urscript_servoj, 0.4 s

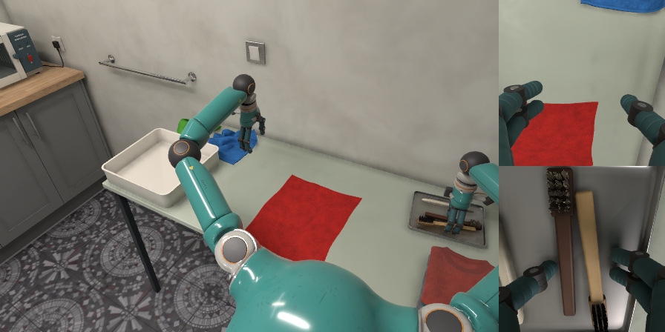R joints 127 66 -85 77 102 -90 -148, 624 -241 20, 0 0 -100, -99 -11 0, 57, tips 0 -36 145, 12 38 146, -12 38 146. L joints 153 91 -99 75 -74 99 10, 572 440 185, 17 -1 -98, 98 -9 17, 85, tips 0 52 146, 12 -50 147, -12 -50 147. Torso joints 277. Base. Camera -351 -100 899, 67 42 -61, 48 -87 -6
servoj([2.2203, 1.1526, -1.4773, 1.3403, 1.7845, -1.5749, -2.5822]) # right
rq_move(140) # right
set_thumb([0.000, -0.036, 0.145]) # right
set_index([0.012, 0.038, 0.146]) # right
set_middle([-0.012, 0.038, 0.146]) # right
servoj([2.6779, 1.5940, -1.7343, 1.3112, -1.2944, 1.7197, 0.1688]) # left
rq_move(83) # left
set_thumb([0.000, 0.052, 0.146]) # left
set_index([0.012, -0.050, 0.147]) # left
set_middle([-0.012, -0.050, 0.147]) # left
set_torso([0.277])
set_base([0.000, 0.000, 0.0000])

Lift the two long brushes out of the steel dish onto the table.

servoj([2.2125, 1.1518, -1.4788, 1.3420, 1.7735, -1.5625, -2.5958]) # right
rq_move(125) # right
set_thumb([0.000, -0.041, 0.146]) # right
set_index([0.012, 0.040, 0.147]) # right
set_middle([-0.012, 0.040, 0.147]) # right
servoj([2.6772, 1.5917, -1.7345, 1.3089, -1.2942, 1.7196, 0.1685]) # left
set_index([0.012, -0.051, 0.147]) # left
set_middle([-0.012, -0.051, 0.147]) # left
set_base([0.000, 0.000, 0.0002])
